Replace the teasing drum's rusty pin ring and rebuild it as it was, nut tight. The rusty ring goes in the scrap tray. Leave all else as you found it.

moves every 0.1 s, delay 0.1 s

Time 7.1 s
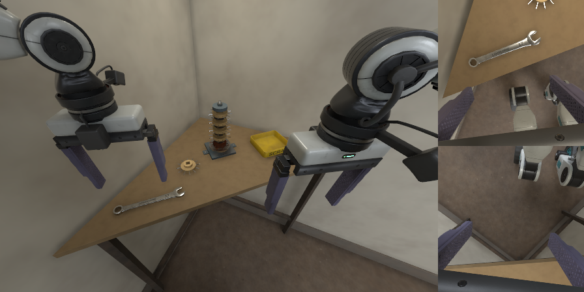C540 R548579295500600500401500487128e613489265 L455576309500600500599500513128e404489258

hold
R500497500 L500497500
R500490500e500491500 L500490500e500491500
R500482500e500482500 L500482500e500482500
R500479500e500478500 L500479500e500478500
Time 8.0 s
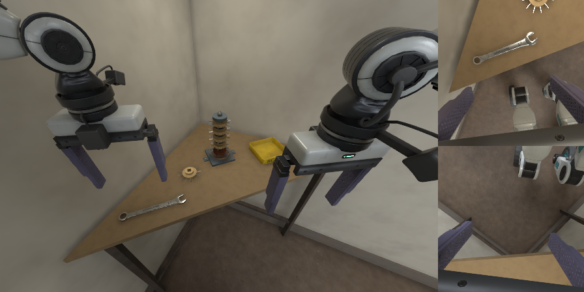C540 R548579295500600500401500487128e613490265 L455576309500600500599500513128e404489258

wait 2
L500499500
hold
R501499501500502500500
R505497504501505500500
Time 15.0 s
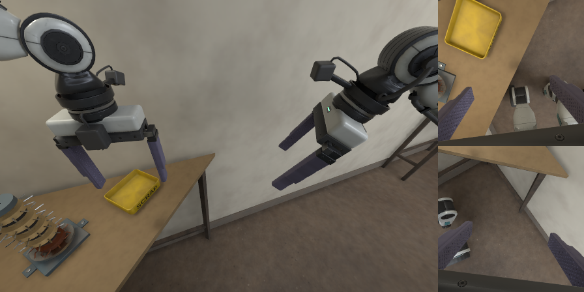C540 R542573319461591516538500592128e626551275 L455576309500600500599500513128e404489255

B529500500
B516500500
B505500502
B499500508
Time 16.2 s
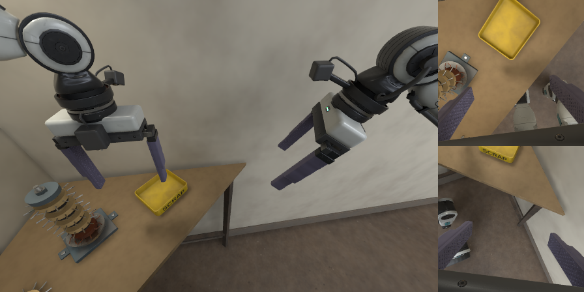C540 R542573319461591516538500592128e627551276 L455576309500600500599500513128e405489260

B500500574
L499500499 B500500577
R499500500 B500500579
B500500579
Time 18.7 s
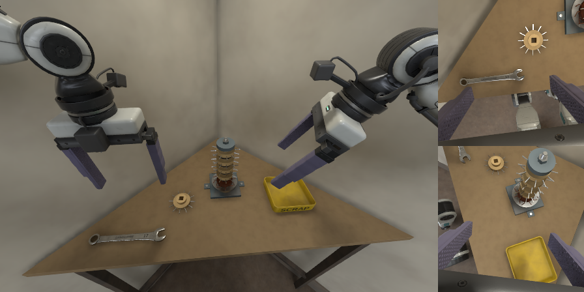C540 R542573320460590516538500593128e625552279 L455577309500600500600500509128e402491258

R488497528503494509500 L489523494500531500500
R488497530504495510460 L489526492500535500460
R488497529504495509462 L488527492500537500475e485518499
R491498524503495507500 L487527492500537500500e486517498
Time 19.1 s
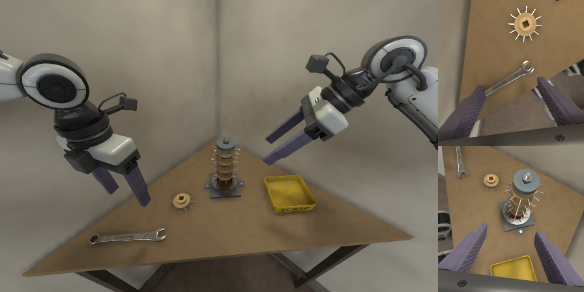C540 R537571332446583516529501596069e623555281 L450588306500600500591500459088e395500259

R494498517502497505500 L487526491500537500500e486517497
R497499508501499503500 L488526491500538500500e487518497
R499500502 L488527491500537500500e485524498
L488526492500536500500e484528497
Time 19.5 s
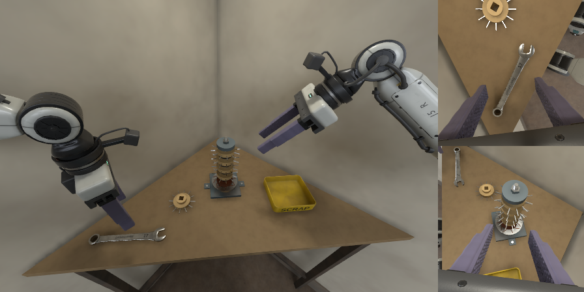C540 R535571339440579515524500597060e620557283 L444599302500600500554500416079e389507258

L488524493500534500500
L491519494500527500500
L494513495500519500500
L497507497500510501500
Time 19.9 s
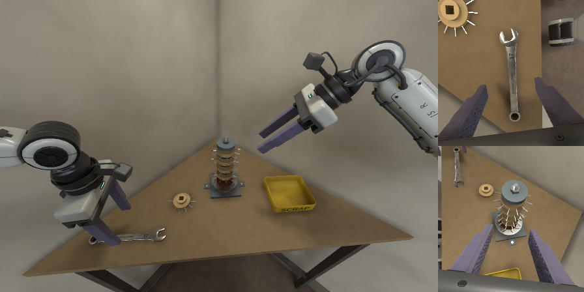C540 R535571339440579515525500597060e620557283 L440608299500600500515500401079e383517257

hold
hold
hold
L500509500500499499460
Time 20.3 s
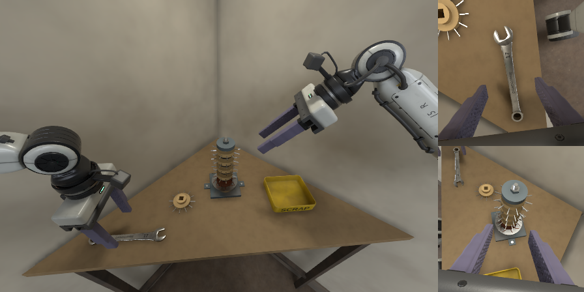C540 R535571339440579515525500597060e620557283 L439610298500600500506500400079e383518256

L500519500500499499460
L500530500500500500460e498521507
L500535500e500522509
L500529500501500500463
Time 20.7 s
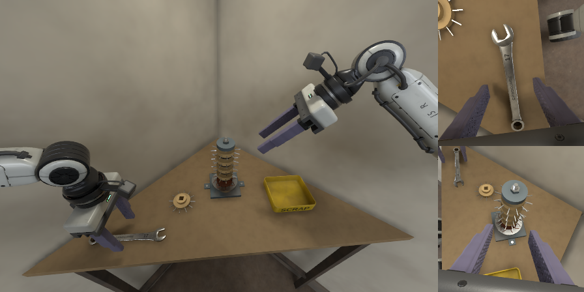C540 R535571339440579515525500597060e620557283 L439620298500600499506499400062e382523258

L500518501
L500510500
L500506500500500500460
hold
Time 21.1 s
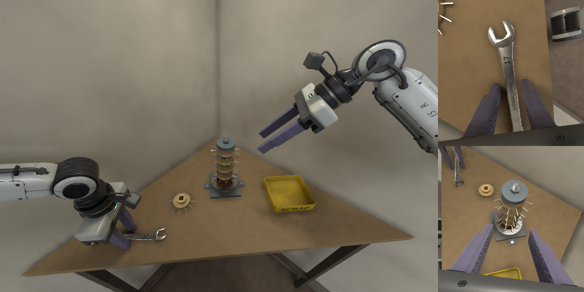C540 R535571339440579515525500597060e620557283 L439627299500600500506500400036e383528261

hold
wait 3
L500490500
L500477500
L500461500
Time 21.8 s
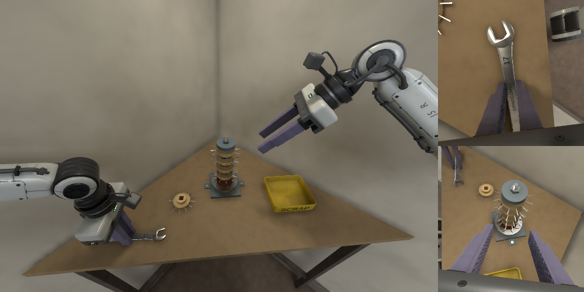C540 R535571339440579515525500597060e620557283 L439626298500600500506500400017e383527260

L501450500e497480488
L505446504500499500500e502475492
R500500500 L511446509500497500500e508476500
L523451519500495500500e520476515
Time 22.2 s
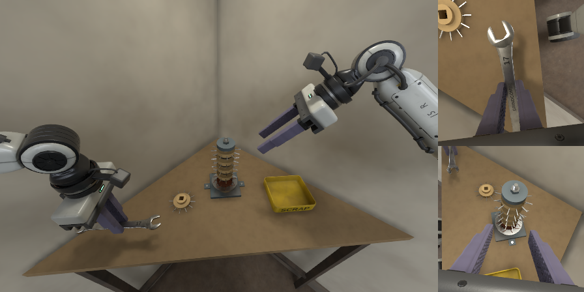C540 R535571339440579515525500597060e620557283 L440606299500600501507501400017e382519256

L534457527500493500500e531475527
L541462533500491500500e539477532
L543465535500490500500e543480531
L544466535500490500500e546483529
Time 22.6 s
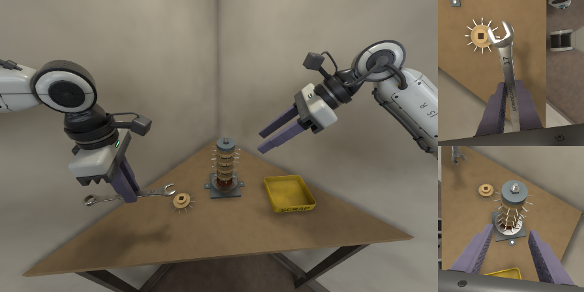C540 R535571339440579515525500597060e620557283 L454586310500600500517500401017e394509265

L544468536501491499500e547486526
L542478534501493499500e546493523
L539490531501495499500e542500521
L531500524e533504516
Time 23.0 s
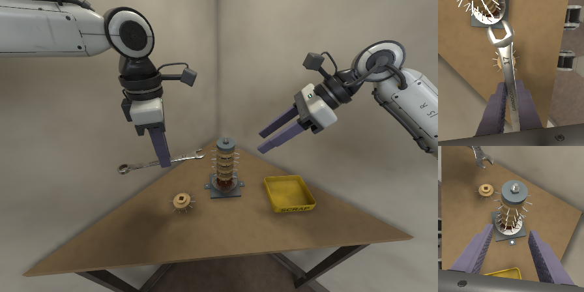C540 R535571339440579515525500597060e620557283 L473573325500600499530499405017e415503277

L522505517
L511505509
L503502503501500499500
hold
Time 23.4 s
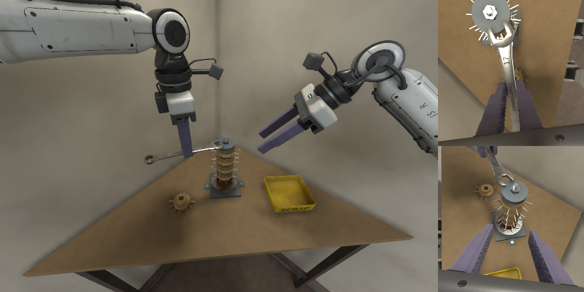C540 R535571339440579515525500597060e620557283 L484575332500600500532500405017e427505283

hold
L503500504
L507500507
L510501508
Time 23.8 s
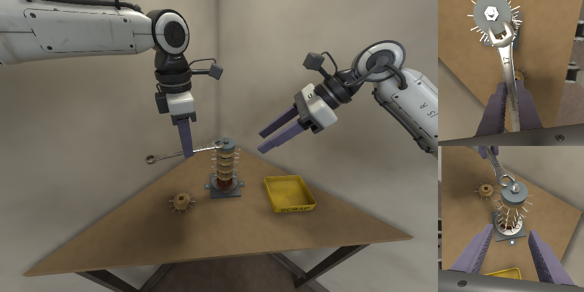C540 R535571339440579515525500597060e620557283 L484575333501600500532500405017e427505283

L510501507
L508500506
L506499504501499500500
L506499496501492500500
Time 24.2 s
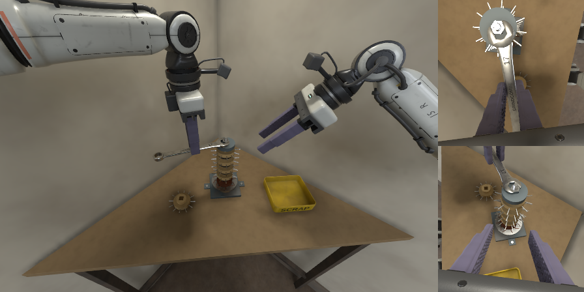C540 R535571339440579515525500597060e620557283 L488575336501600500532500405017e432507285

L507500488500484500500e500492496
L508500484500479500500e501489495
L510500484499478500500e503490495
L512499485499478500500
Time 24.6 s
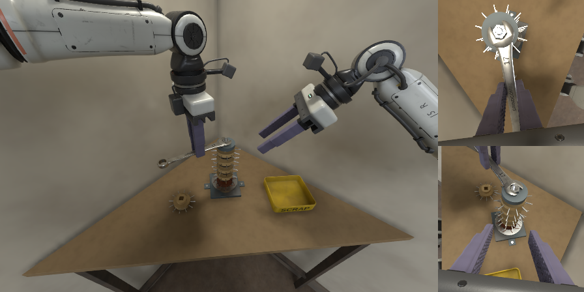C540 R535571339440579515525500597060e620557283 L491575332501600502551501414017e433504284

L512499487499479499500
L508499492499488499500
hold
hold
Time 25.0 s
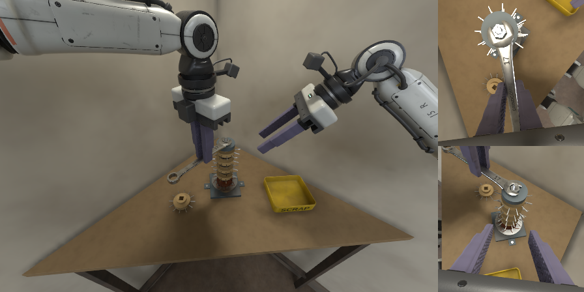C540 R535571339440579515525500597060e620557283 L495575327500600501573501432017e435501282

L501500499500500499500
hold
L500499499500501500500
L500499500
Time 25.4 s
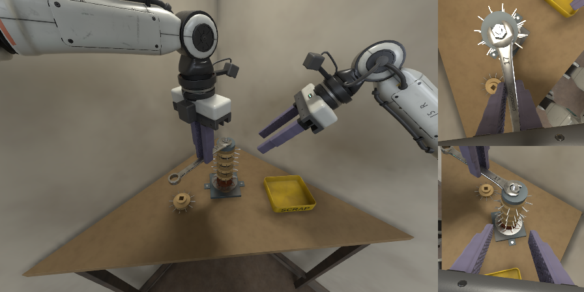C540 R535571339440579515525500597060e620557283 L496575327501600501574500432017e434501282

L498499502500503500500
L496500502500505500500
L494499497
L492499489
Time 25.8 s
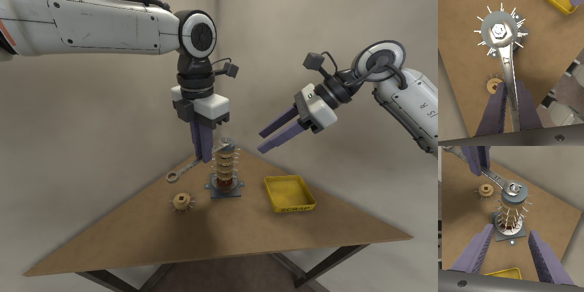C540 R535571339440579515525500597060e620557283 L495575328501600501571500429017e434502282

L491499486
L492499486e488492492
L495499492
L499499497
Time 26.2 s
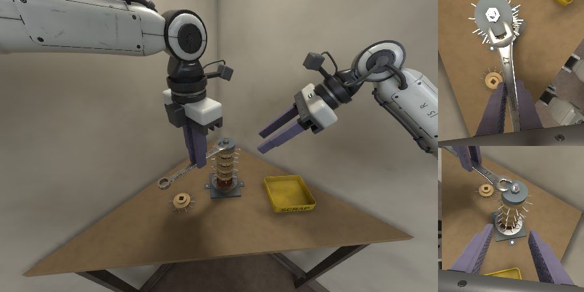C540 R535571339440579515525500597060e620557283 L491575322501600501570500429017e429499280

hold
hold
R498500501498506496472 L494500492
R496500503495514492500 L485500484
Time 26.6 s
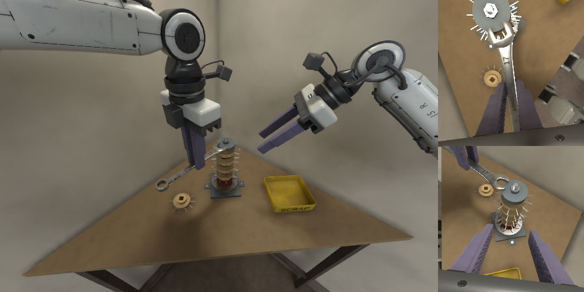C540 R535571339440579515525500597060e620557283 L491575322501600501570500429017e428499280

R492500504490524486500 L470499480
R489500505486533480500 L456500478e458496478
R487499505484539477500e453456538 L447500478e453499472
R488499503484542478500e453440530 L444500477e452504469
